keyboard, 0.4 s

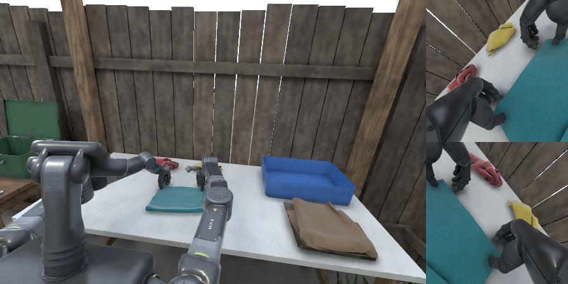R -45 625 945, 1 100 0, -31 0 95, 32, tips 15 22 124, 21 68 125, 4 68 125, -13 69 122, -27 71 109. L -251 624 950, 0 100 0, -39 0 -92, 31, tips 14 -23 125, 21 -69 125, 4 -69 125, -13 -69 121, -27 -73 109. Base. Camera 641, 1 35 94, 100 -4 0

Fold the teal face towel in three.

R> d2 s5 x10 thumb 0 4 1 index 0 -6 0 middle 0 -6 0 ring 0 -6 0 little 0 -6 0 L> a2 s4 x14 thumb 0 -5 0 index 0 6 0 middle 0 6 0 ring 0 6 0 little 0 7 0
